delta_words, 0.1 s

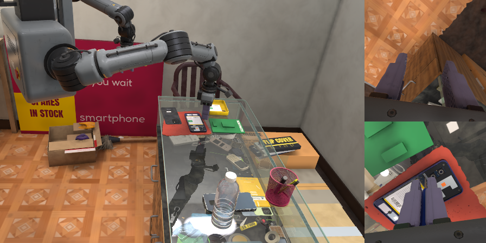R 168 699 1279, 0 100 0, -22 0 -98, 9. L -235 661 1649, 0 100 -1, 83 0 56, 50. Base. Camera 1723, 5 50 87, 100 -9 0

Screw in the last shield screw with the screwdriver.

R away 1 ccw 29 close 9 L right 0 B500500500
